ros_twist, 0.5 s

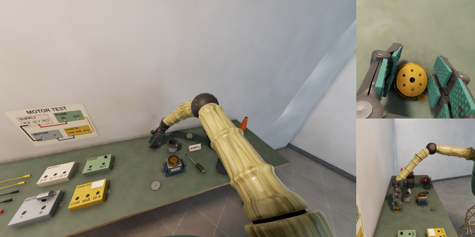R 865 168 884, -15 56 -82, 97 26 0, 49. Base. Camera 139 -6 1619, 83 -5 -56, -6 -100 0

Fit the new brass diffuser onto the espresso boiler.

twist: {linear: {x: -0.013, y: -0.014, z: 0.087}, angular: {x: 0.00, y: 0.00, z: -0.30}}
gripper: {position: 0.039}
cmd_vel: {linear: {x: 0.000, y: 0.000}, angular: {z: 0.000}}
